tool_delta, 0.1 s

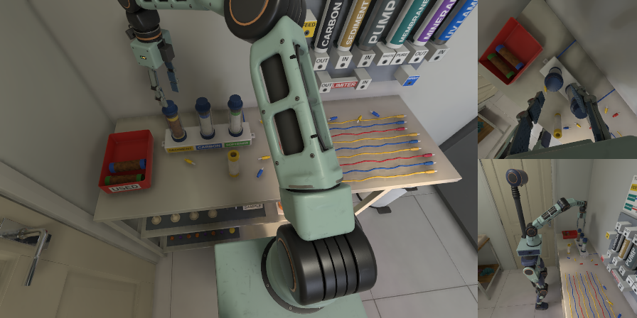R -227 483 569, 0 100 0, 35 0 94, 65. Base. Head -8 57. Camera 743, 0 84 55, 100 0 0

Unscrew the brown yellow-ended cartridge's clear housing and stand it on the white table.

R512493506500500500500 B500500500
